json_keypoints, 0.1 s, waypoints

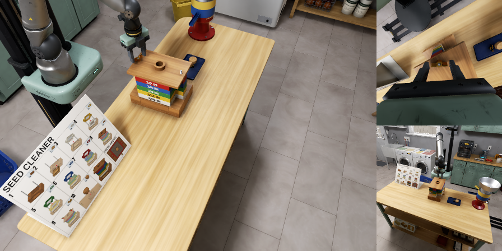R 384 149 230, 0 0 -100, 37 93 0, 52. Base. Camera 955 -620 1052, -23 53 -82, 91 41 1
{"arm": {"points": [383.7, 149.1, 349.7, 370.4, 115.6, 229.8, 396.9, 182.4, 229.7]}, "base": [0.0, 0.0, 0.000]}

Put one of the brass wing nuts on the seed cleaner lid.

{"arm": {"points": [383.7, 149.2, 349.7, 369.7, 113.2, 229.8, 397.4, 184.7, 229.6]}}
